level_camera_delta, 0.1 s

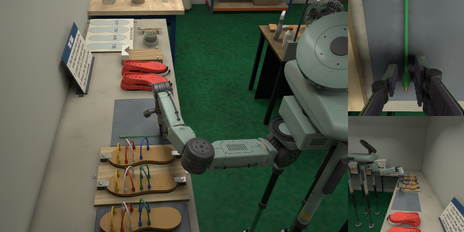R -15 1008 1020, 6 100 0, -8 0 100, 24. Base. Camera 1027, 2 66 75, 100 -3 0

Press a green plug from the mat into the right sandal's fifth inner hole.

R500500500500500500476 B500500500
